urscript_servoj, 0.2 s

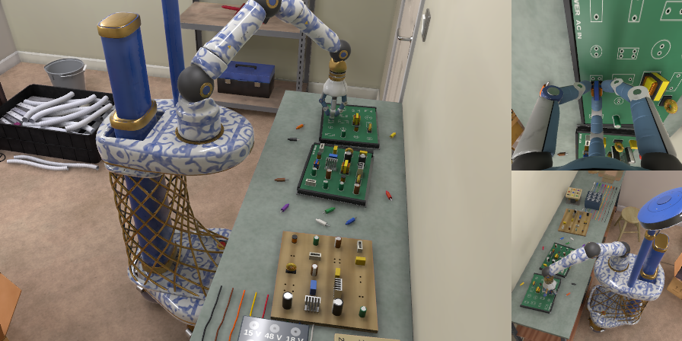R joints -55 49 -24 86 24 50 49, 471 335 56, -1 -1 -100, 89 -45 0, 18, tips 0 -17 146, 15 8 146, -14 8 146. Torso joints 537. Base. Camera 517 -1204 940, -17 78 -61, 98 22 0
servoj([-0.9657, 0.8616, -0.4263, 1.5042, 0.4200, 0.8757, 0.8620])
rq_move(223)
set_thumb([0.000, -0.017, 0.146])
set_index([0.015, 0.008, 0.146])
set_middle([-0.014, 0.008, 0.146])
set_torso([0.537])
set_base([0.000, 0.000, 0.0000])

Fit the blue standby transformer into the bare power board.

servoj([-0.9689, 0.8597, -0.4283, 1.5226, 0.4317, 0.8519, 0.8782])
rq_move(249)
set_thumb([0.000, -0.011, 0.143])
set_index([0.007, 0.001, 0.141])
set_middle([-0.006, 0.004, 0.142])
set_base([0.000, 0.000, -0.0001])
